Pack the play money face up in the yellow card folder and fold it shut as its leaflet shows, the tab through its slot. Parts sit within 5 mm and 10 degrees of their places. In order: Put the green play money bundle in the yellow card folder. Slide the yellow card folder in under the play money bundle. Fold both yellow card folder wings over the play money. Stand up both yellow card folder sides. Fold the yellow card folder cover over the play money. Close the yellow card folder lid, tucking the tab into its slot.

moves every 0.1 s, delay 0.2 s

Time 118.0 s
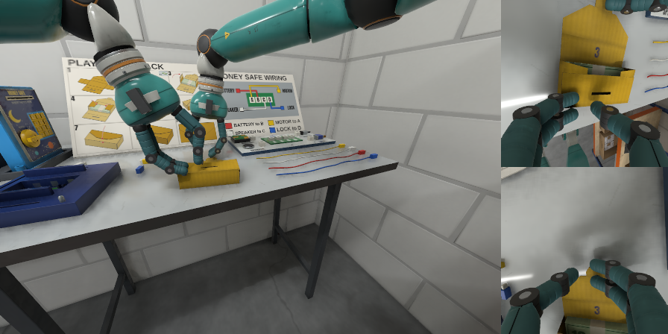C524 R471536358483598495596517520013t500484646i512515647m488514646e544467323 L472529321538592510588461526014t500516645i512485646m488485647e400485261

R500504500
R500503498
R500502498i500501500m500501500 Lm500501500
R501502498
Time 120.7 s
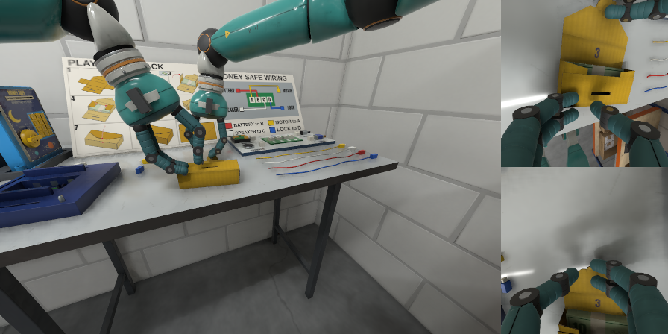C524 R472535356484598493597517519014t500484646i512515646m488515646e545466323 L472529321538592510588461526014t500516645i512485646m488485647e400485261

R501501496501500500500
R501501496501500501500
R501501497
R501502497500500500500i500502501
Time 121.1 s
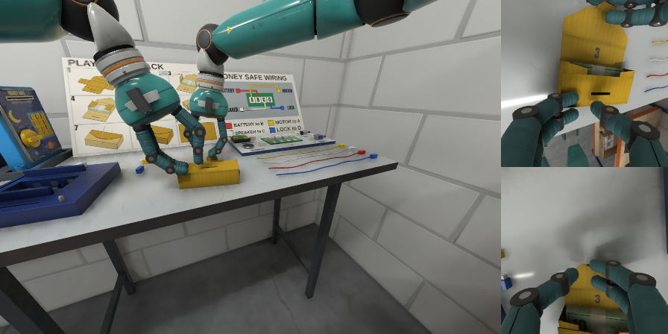C524 R472534354483599496597517519014t500484646i512514646m488515646e548465324 L472529321538592510588461526014t500516645i512485647m488485647e400485261

R501502497
R501502498
R501502498
R501503498499500500500
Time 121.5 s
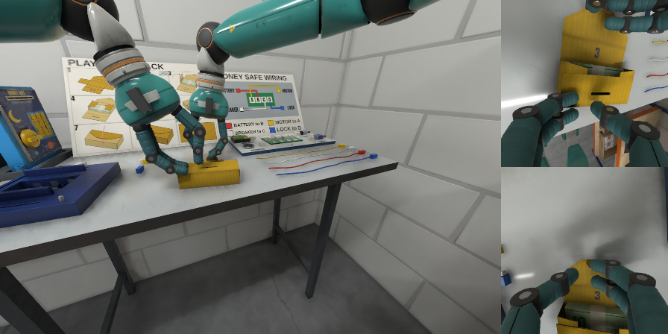C524 R473535352483598497597517519014t500484646i512515647m488515646e550465324 L472529321538592510588461526014t500516645i512485647m488485647e400485261

R501504498498500500500
R501505498498500499500
R501506498498500499500
R500504499498500500500i500501500
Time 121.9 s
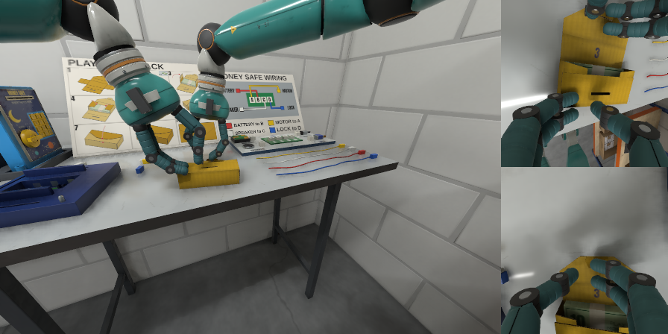C524 R473535351483598495597518519014t500484646i512515647m488515646e551465324 L472529321538592510588461526014t500516645i512485647m488485647e400485261

hold
hold
hold
R499494505504500501500
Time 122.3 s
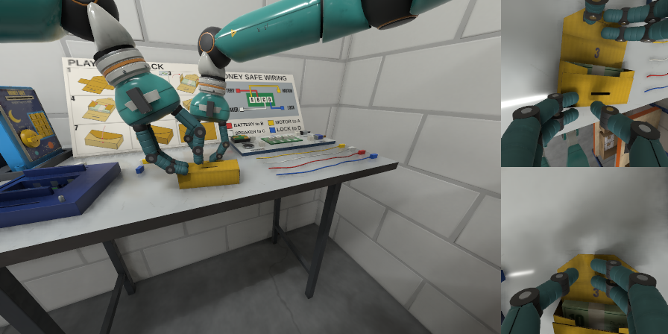C524 R474537350483598493597518519014t500484646i512516647m488515646e550466324 L472529321538592510588461526014t500516645i512485647m488485647e400485261

R498487510507500501500
R497487516505500501500i500499500
R496494521 Li500474505
R496499522
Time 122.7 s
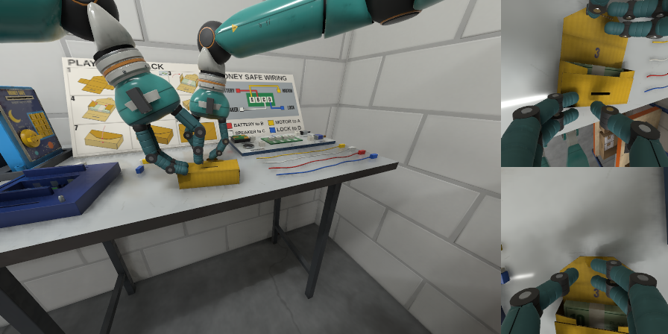C524 R473534352482598499597517520014t500484646i512516647m488515646e551464324 L472529321538592510588461526014t500516645i512485647m488485647e400485261

R496502519
R497507513
R498512507
R500514503
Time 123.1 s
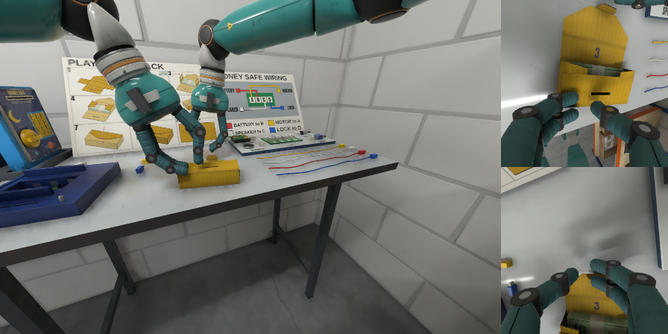C524 R472532360482598500596518520014t500484646i512515647m488515646e546465323 L472529321538592510588461526014t500516645i512485647m488485647e400485261

R500514500
R500509497
R500504496
R501501496
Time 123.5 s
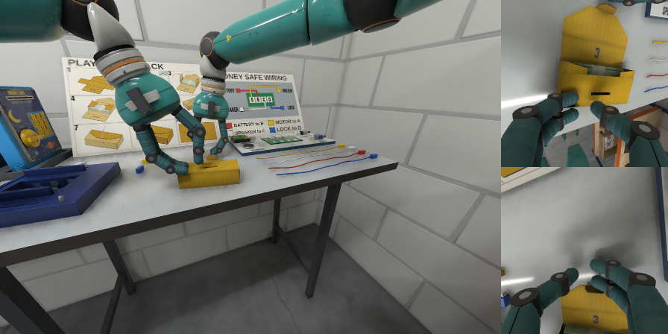C524 R472537362482598500596518520014t500484646i512515647m488515646e545467323 L472529322538592510588461526014t500516645i512485647m488485647e400485261

R501501497
R501501497
R500501498
R500499499m500500501
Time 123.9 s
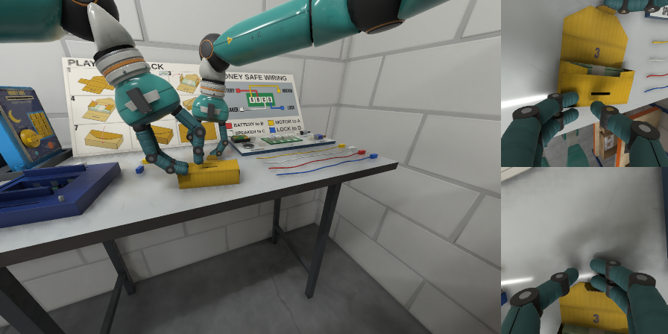C524 R472538359482598500596518520014t500484646i512515647m488515646e546467323 L472529322538592510588461526014t500516645i512485647m488485647e400485261

R500497500
R500495500
R500494499
R500492498
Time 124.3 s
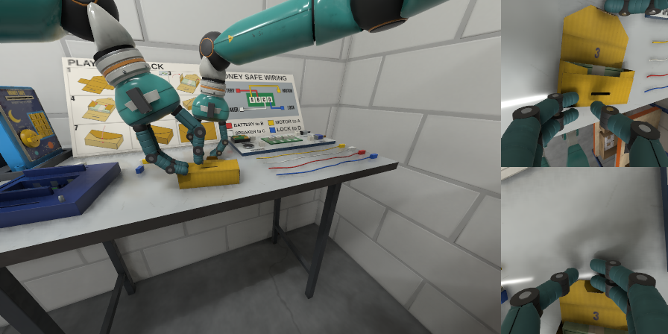C524 R472537359482598500596518520014t500484646i512515647m488515647e547467323 L472529321538592510588461526014t500516645i512485647m488485647e400485261

R500491497
R501490494
R501490492
R502490488m500501500
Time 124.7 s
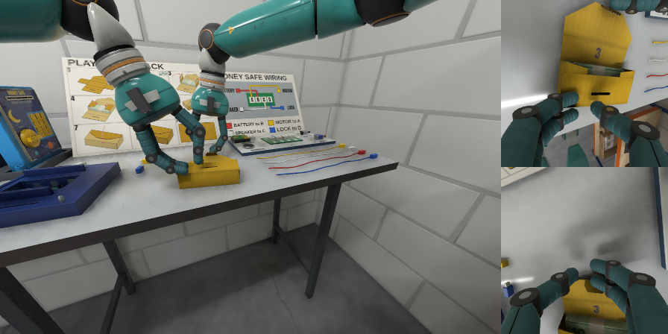C524 R472533358482598500596518520014t500484646i512515647m488515647e548465324 L472529321538592510588461526014t500516645i512485647m488485647e400485261

R502491485
R502494484m500501500
R502496485
R503499486e509492500
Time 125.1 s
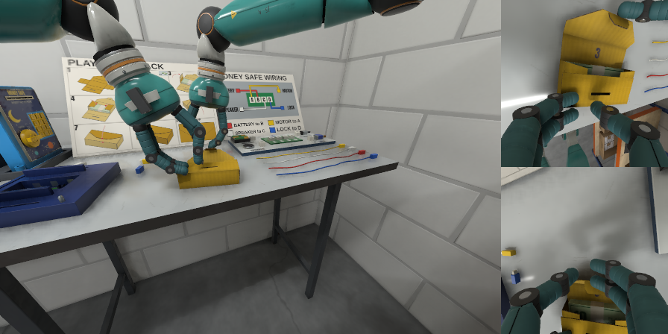C524 R473528354482598500596518520013t500484646i512515647m488514647e551462324 L472529321538592510588461526014t500516645i512485647m488485647e400485261

R503501486m500501500e507494500
R503504487
R502506491
R499510498m500502500
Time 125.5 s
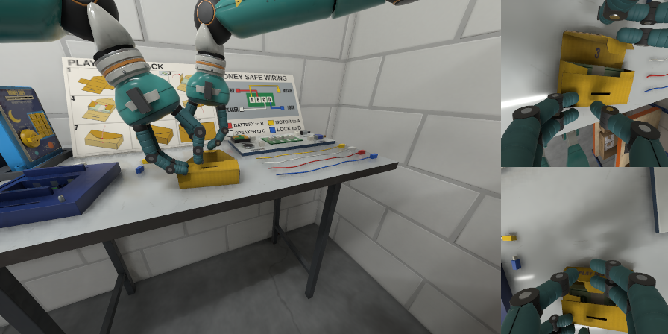C524 R474527347482598500596518520013t500484646i512515647m488514646e555459324 L472529322538592510588461526014t500516645i512485647m488486647e400485261

R497514505
R496516509
R495515510
R495513509m500501501
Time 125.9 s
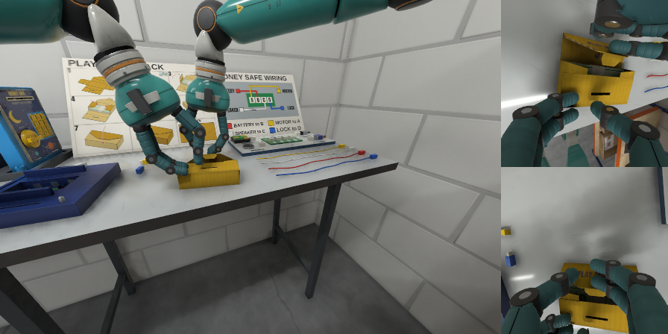C524 R474531345482598500596518520014t500484646i512515647m488515646e555461324 L472529322538592510588461526014t500516645i512485647m488485647e400485261

R496511507
R498507505m500500501
hold
Rm500499500
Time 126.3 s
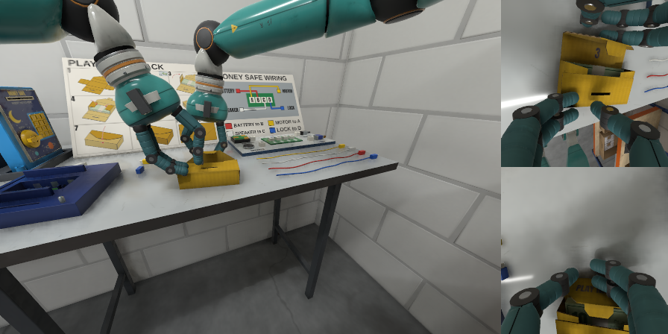C524 R473536349482598500596518520014t500484646i512515647m488516647e552465324 L472529322538592510588461526014t500516645i512485647m488485647e400485261

hold
Rm500499500
R500502500500501500500
R500504500m500498500
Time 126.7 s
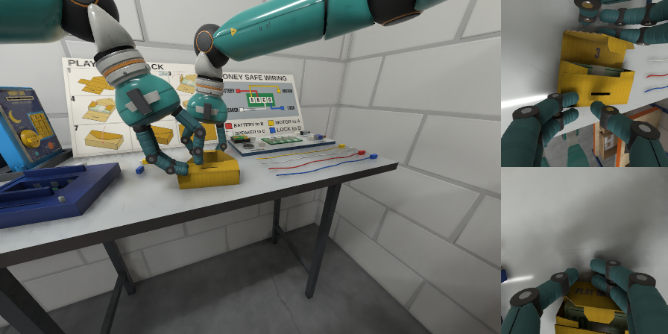C524 R472537349482598500596518520014t500484646i512515647m488516647e551465324 L472529322538592510588461526014t500516645i512485647m488485647e400485261

R500504499
R500503499m500499499
R500499499
R500496499
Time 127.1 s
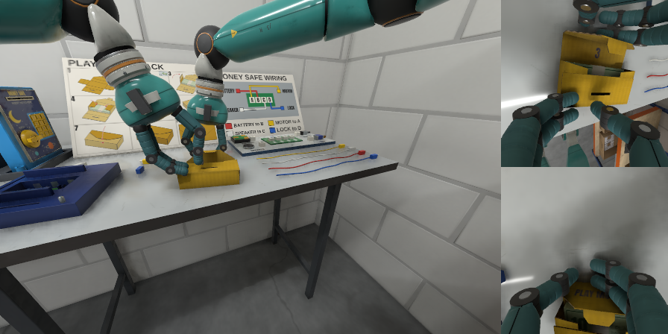C524 R473538349482598500597518519014t500484646i512515647m488515647e552465324 L472529322538592510588461526014t500516645i512485647m488485647e400485261

R500494499
R500493498
R500493498
R501493497
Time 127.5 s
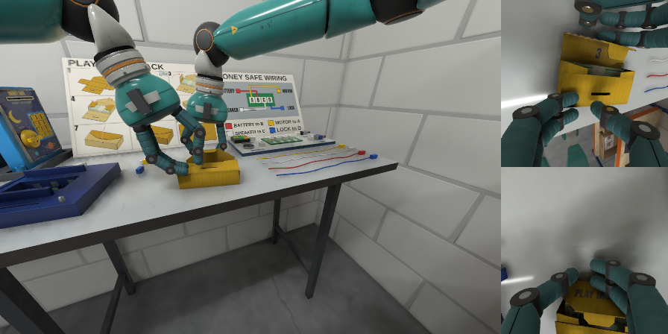C524 R473536348482598500597518519014t500484646i512515647m488515646e552464324 L472529321538592510588461526014t500516645i512485647m488485647e400485261

R501494496
R501494495
R501494494
R501494493
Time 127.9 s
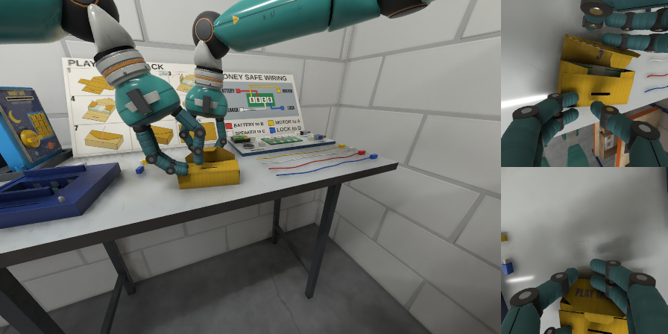C524 R473533347482598500597518519013t500484646i512515647m488514646e553462324 L472529321538592510588461526014t500516645i512485647m488485647e400485261

R501495492m500501501
R502497492500501500500
R503497494500510500500
R505497497499520500500
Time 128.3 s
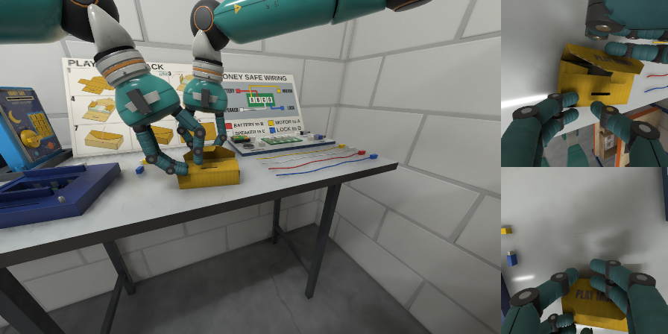C524 R474530343482598500597518519013t500484646i512515647m488514646e555461324 L472529321538592510588461526014t500516645i512485647m488485647e400485261

R507497498499526500500
R508498498499528500500
R505499499500519500500m500502501
R502500500500508500500
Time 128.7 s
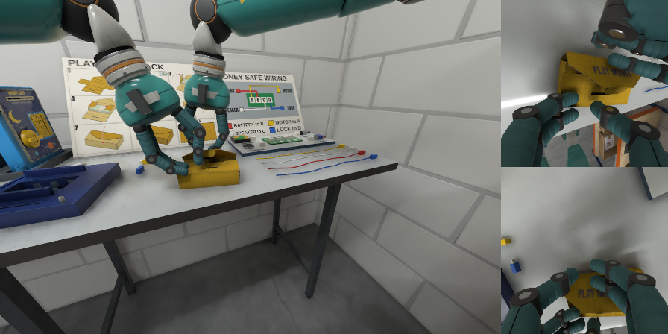C524 R476528341482598504598518495013t500484646i512515647m488514647e558458324 L472529322538592510588461526014t500516645i512485647m488485647e400485261

hold
Rm500502500
hold
Rm500503500
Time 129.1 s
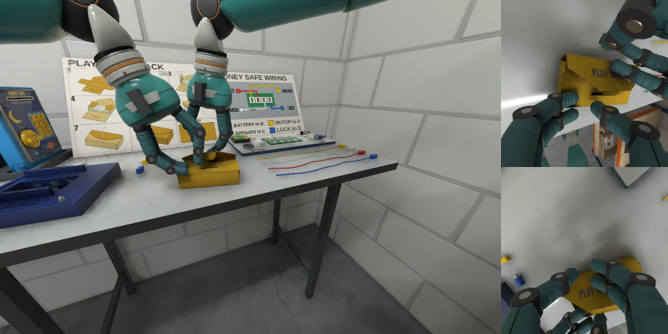C524 R477528341483598508596518478013t500484646i512515647m488514647e559457324 L472529322538592510588461526014t500516645i512485647m488485647e400485261

R500502500
R500502499
R500503499
hold
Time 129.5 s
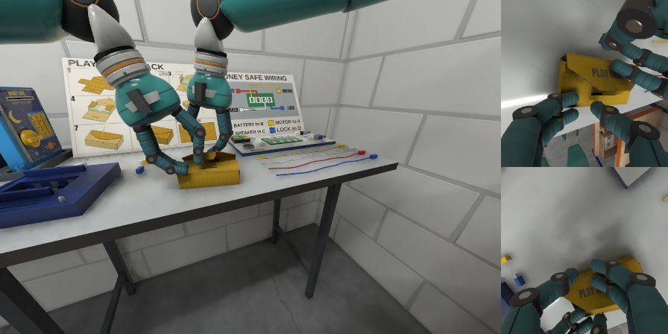C524 R477528341483598508596518478014t500484646i512515647m488515646e559457324 L472529322538592510588461526014t500516645i512485647m488485647e400485261

hold
Rm500502501
hold
hold
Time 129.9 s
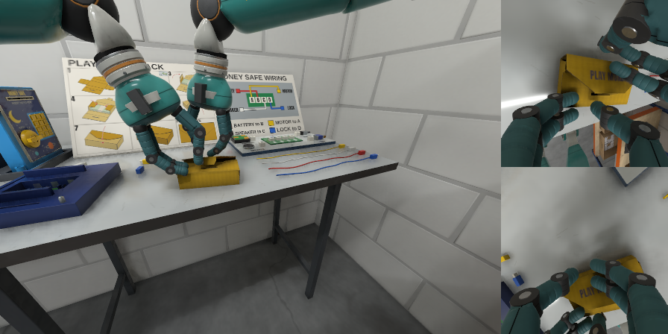C524 R477528340483598508596518478014t500484646i512515647m488515646e559458324 L472529322538592511588461526014t500516645i512485647m488485647e400485261

hold
hold
R500501500
Rm500502502
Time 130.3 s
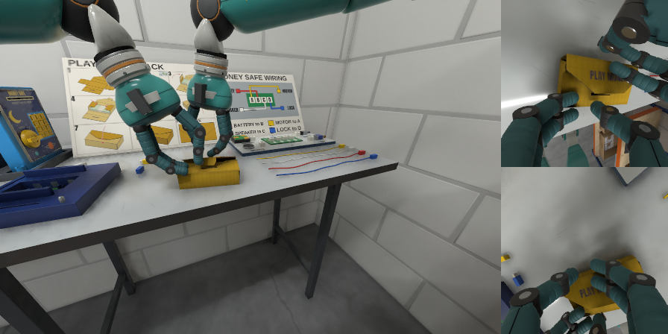C524 R477528340483598507596518478014t500484646i512515647m488515646e559458324 L472529322538592511588461526014t500516645i512485647m488485647e400485261

R500502500
hold
R500503499
hold
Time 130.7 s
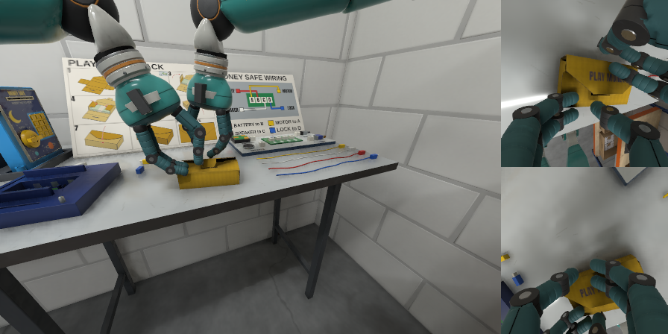C524 R477528340483598508596518478014t500484646i512515647m488515647e559458324 L472529322538592511588461526014t500516645i512485647m488485647e400485261

hold
hold
R500502499m500503500e499496500
hold
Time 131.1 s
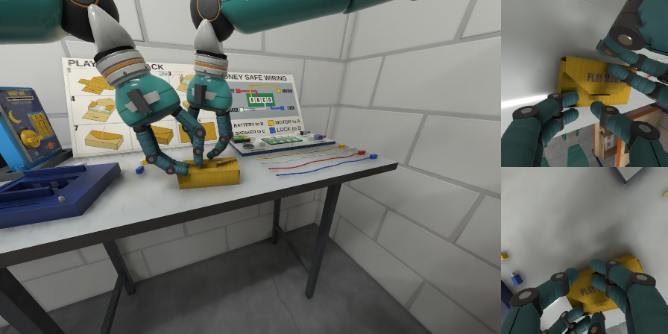C524 R477529339483598508596518478014t500484646i512515647m488515647e559458324 L472529322538592511588461526014t500516645i512485647m488485647e400485261

R500501499
R500501499
hold
hold
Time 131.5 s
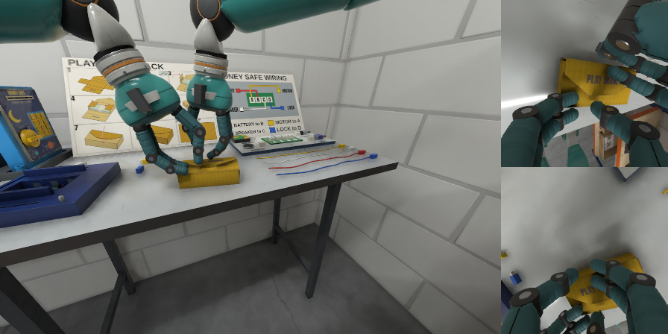C524 R478529339483598507596518478014t500484646i512515647m488515646e560456324 L472529322538592511588461526014t500516645i512485647m488485647e400485261

hold
Rm500502501
R500502500
R500503500
hold
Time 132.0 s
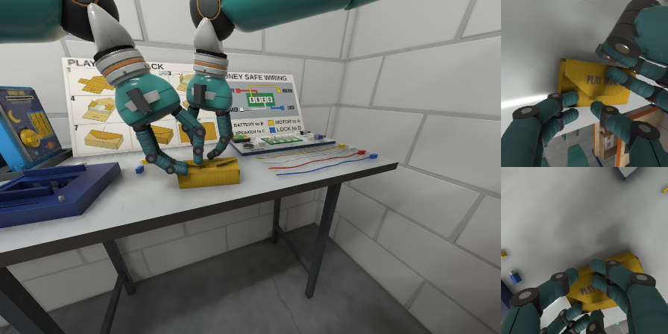C524 R478528338483598508596518478014t500484646i512515647m488515647e560456324 L472529322538592511588461526014t500516645i512485647m488485647e400485261

R500503501m500502501
hold
Rm500502501
R499503501
Rm500502501
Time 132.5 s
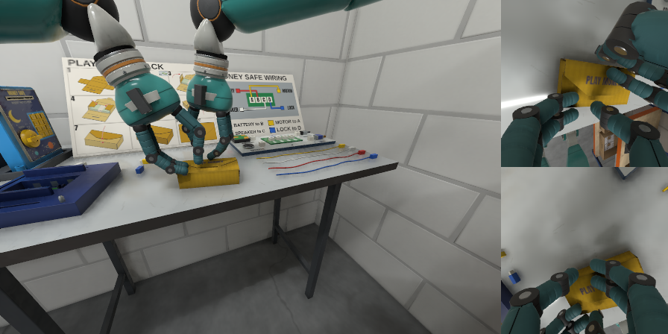C524 R478529338483598507596518478014t500484646i512515647m488515646e560457324 L472529322538592511588461526014t500516645i512485647m488485647e400485261

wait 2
L499508499
L499505499
L499502499
R499501500 L499497499
R500494500 L498490499
R502485500500499499500t500496500i500504500m500506502 L495484499499500501500t500504500i500478501m500495500
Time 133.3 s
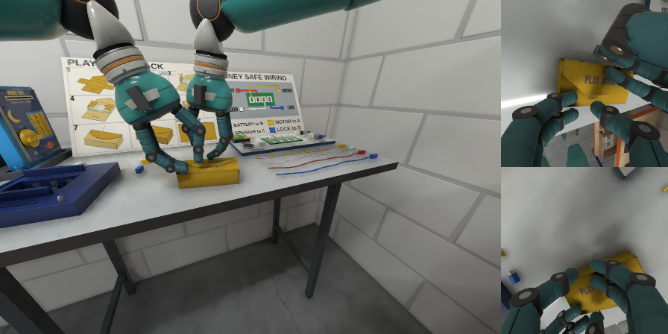C524 R476531338484598507596518477014t500484646i512515647m488515646e558458323 L471530321538592510588461525015t500516645i512482648m488485647e398487262

R512477499500494499500t500488500i500512500m500512500 L485480498499502504500t500512500i500478497m500487500
R524476496499489498500t500480499i500520499m500519499 L474478496498504508500t500520500i500493496m500479500
R532479495498486497500t500481500i500520500m500518499 L466480496498504511500t500519500i500502496m500480500
R533482494498484496500 L464483496498504512500i500508498m500487500
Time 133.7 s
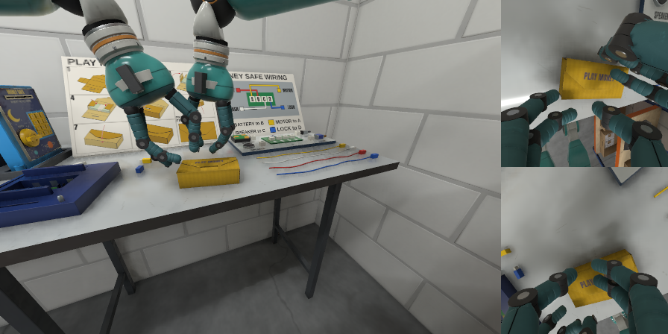C525 R478525337484599507597517480022t500480646i512518647m488520648e561455322 L468523321536593508590464525033t500520645i512457651m488481647e397482262

R534483494498484496500t500494500i500507500 L463484496497504512500
R533483494499484497500 L464485495497504512500i500504500
R528485495499487497500 L470488496498504510500
R520489497499490497500 L477491498499503508500
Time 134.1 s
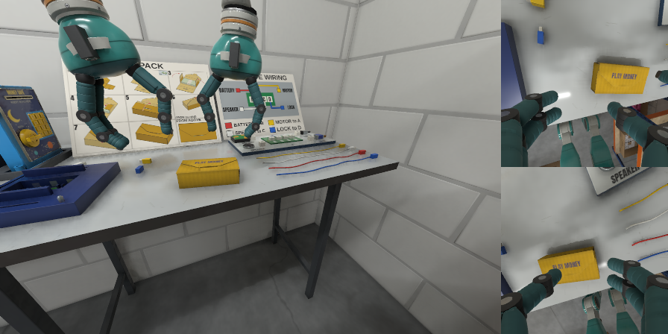C525 R492516335488599501599512502058t500462646i512537647m488537647e572451320 L452516319520598504596480520060t500538645i512460647m488463647e393473261

R510495498 L487496499
R503499500
R501501500
L501500500
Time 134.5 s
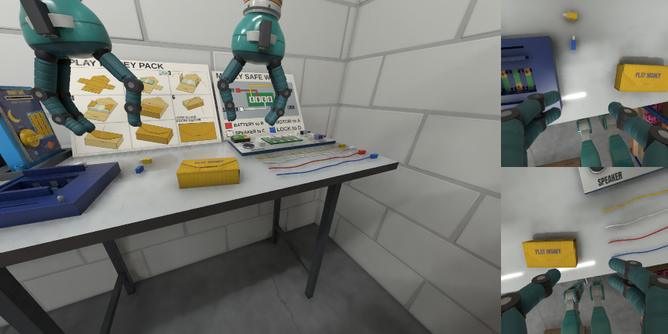C525 R501511333491600499598509517060t500461646i512538647m488538647e579448318 L442511318509600502598491516060t500539645i512462647m488462647e391468260

hold
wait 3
R500500499
hold
hold
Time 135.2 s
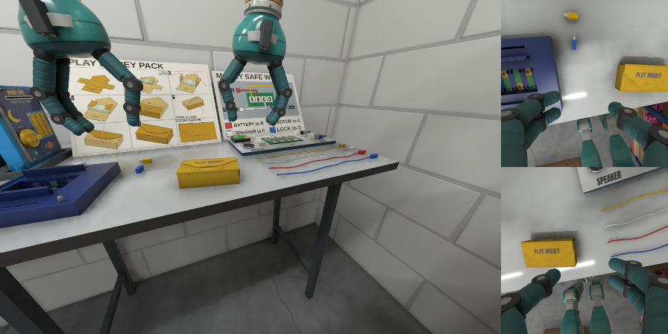C525 R502511333491600499598509516060t500461646i512538647m488538647e580448318 L442511318509600501598491516059t500539645i512462647m488462647e391468260

hold
hold
hold
hold
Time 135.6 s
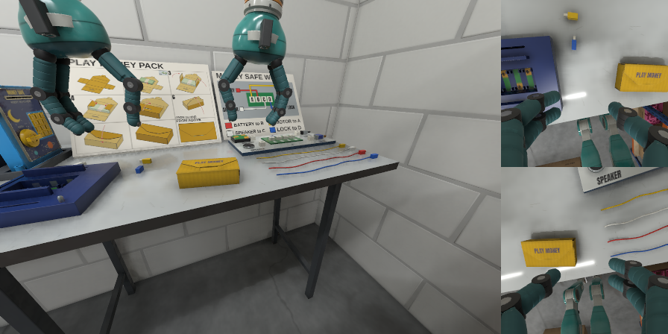C525 R502511333491600499598509516060t500461646i512538647m488538647e580448318 L442511318509600501598491516059t500539645i512462647m488462647e391468260

hold
hold
hold
hold
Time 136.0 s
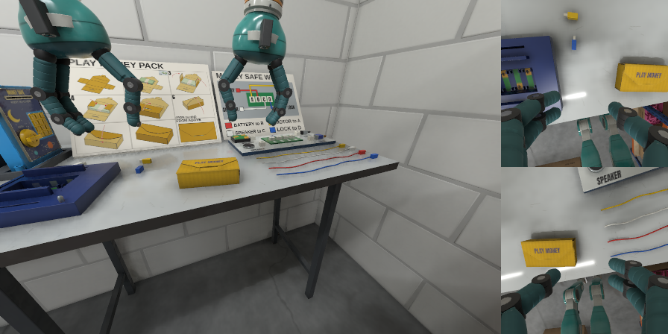C525 R502511333491600499598509516060t500461646i512538647m488538647e580448318 L442511318509600501598491516059t500539645i512462647m488462647e391468260

done
